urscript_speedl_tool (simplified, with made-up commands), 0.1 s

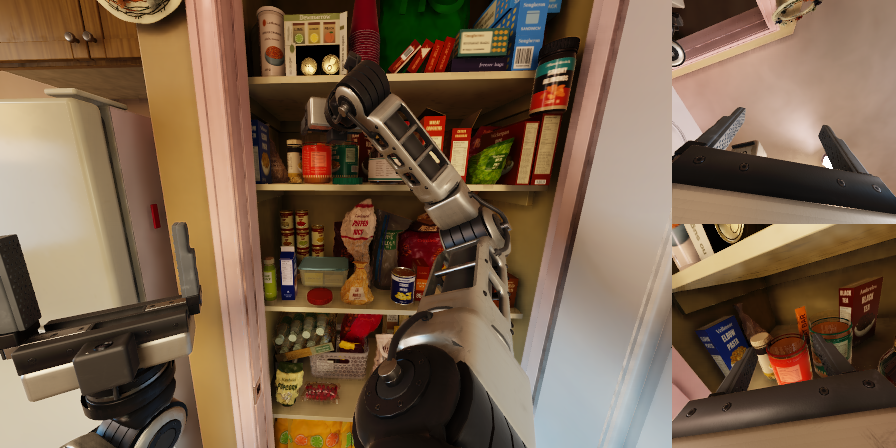R -30 -104 550, -32 7 94, 95 0 33, 77. L -205 57 190, 0 -100 0, -89 0 -46, 103. Camera 1311, 0 21 98, 100 0 0

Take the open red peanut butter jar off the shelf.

right: speedl(in_tool([0.000, -0.001, 0.110, 0.00, 0.00, 0.00]), a=5)
right: rq_move(76)
left: speedl(in_tool([0.000, 0.000, 0.000, 0.00, 0.00, 0.00]), a=5)
left: rq_move(17)
